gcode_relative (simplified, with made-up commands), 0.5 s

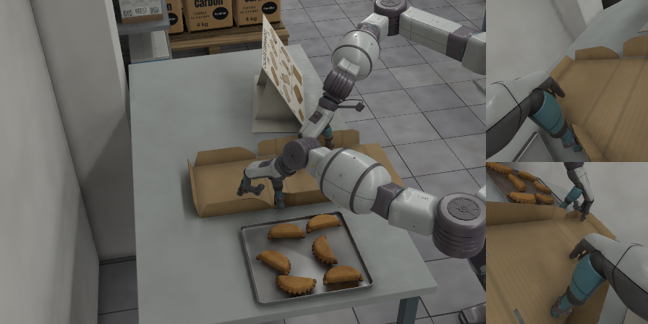R 710 -227 18, 1 1 -100, 90 44 1, 82, tips 21 -13 151, 22 125 154, 9 54 93. L 922 -49 36, 8 -5 -100, -84 54 -10, 75, tips 21 7 154, 22 -123 155, 8 -54 93. Base. Camera 1153 1310 1195, -11 -79 -60, -98 17 -5

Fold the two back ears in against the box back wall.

T1 G91 G1 X0.0 Y0.0 Z0.0 A0.0 B0.0 C0.0 S67.4
T2 G91 G1 X-18.8 Y-45.9 Z1.5 A0.0 B0.0 C0.0 S75.1
T2 M100 (thumb) 0.0 0.8 -1.2
